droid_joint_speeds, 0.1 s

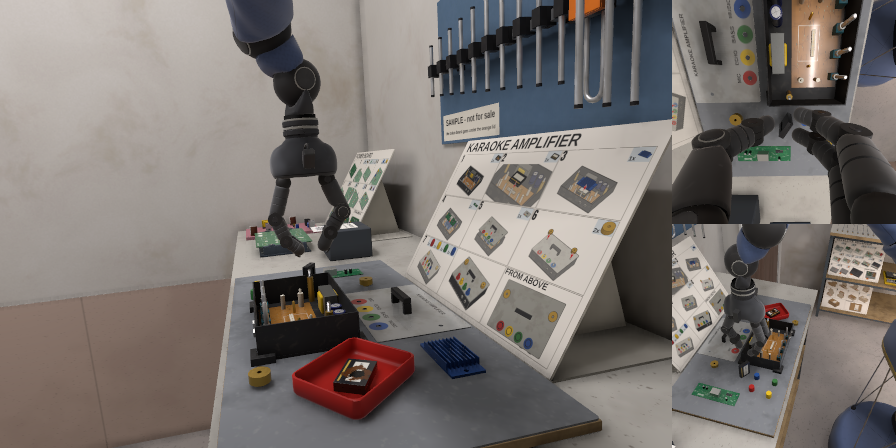R joints 129 15 -116 106 -65 32 19, 695 35 113, 0 0 -100, -94 34 0, 23, tips 0 -24 176, 15 22 178, -15 22 178. Torso joints 449. Base. Camera 419 -614 252, 45 88 -16, 88 -46 -7

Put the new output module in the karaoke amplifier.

[-0.04, -0.05, 0.04, -0.06, -0.03, 0.00, 0.63, 0.84, 0.000, 0.009, 0.000, 0.000, 0.000, 0.000, 0.000, -0.012, -0.001, -0.001, 0.000, 0.000, 0.00]
